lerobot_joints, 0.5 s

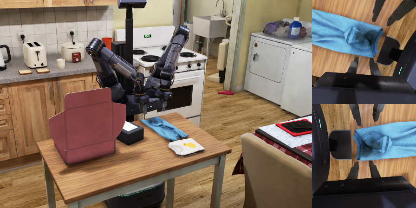R joints 13 32 41 125 -43 45 -35, 336 -75 85, -3 16 -99, 100 9 -1, 31. L joints -16 28 11 124 -28 34 -27, 344 52 85, 3 -17 -99, -97 -25 1, 33. Torso joints 536. Base. Camera 2046 -980 943, -80 47 -38, 49 87 3
{"right_j1.pos": 12.8, "right_j2.pos": 31.9, "right_j3.pos": 40.8, "right_j4.pos": 124.7, "right_j5.pos": -43.4, "right_j6.pos": 45.4, "right_j7.pos": -34.9, "right_grip.pos": 29, "left_j1.pos": -15.7, "left_j2.pos": 27.7, "left_j3.pos": 10.9, "left_j4.pos": 124.3, "left_j5.pos": -27.7, "left_j6.pos": 34.3, "left_j7.pos": -26.6, "left_grip.pos": 30, "t1.pos": 536.2, "forward.pos": 0.0, "left.pos": 0.0, "turn_left.pos": 0.0}

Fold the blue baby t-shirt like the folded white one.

{"right_j1.pos": 13.0, "right_j2.pos": 32.9, "right_j3.pos": 41.1, "right_j4.pos": 125.2, "right_j5.pos": -44.9, "right_j6.pos": 44.7, "right_j7.pos": -37.8, "right_grip.pos": 29, "left_j1.pos": -19.0, "left_j2.pos": 28.6, "left_j3.pos": 11.7, "left_j4.pos": 126.8, "left_j5.pos": -29.5, "left_j6.pos": 32.2, "left_j7.pos": -25.3, "left_grip.pos": 30, "t1.pos": 536.2, "forward.pos": 0.0, "left.pos": 0.0, "turn_left.pos": 0.0}
